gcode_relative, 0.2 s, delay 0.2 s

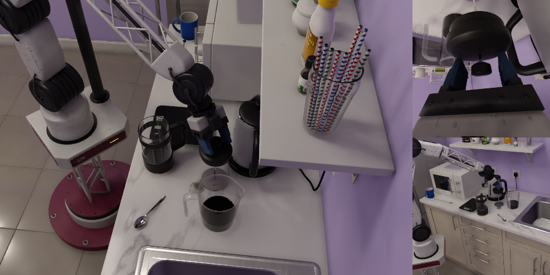R 736 203 191, 55 0 -83, 0 100 0, 56. Camera 1269 -273 1081, -49 40 -77, 63 78 0

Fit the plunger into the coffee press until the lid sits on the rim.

G91 G1 X0.0 Y0.1 Z0.1 A0.0 B0.0 C0.0 S0.1
